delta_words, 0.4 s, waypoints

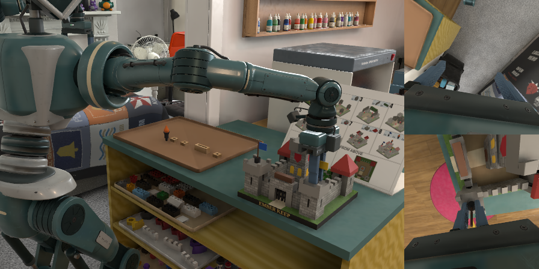R 283 404 859, 2 100 -3, 68 1 73, 15. L -493 219 1604, 0 100 0, -93 0 38, 110. Base. Camera 1322, 1 33 94, 100 -2 0

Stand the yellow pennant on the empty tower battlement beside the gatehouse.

R open 15 L right 0 B500500500
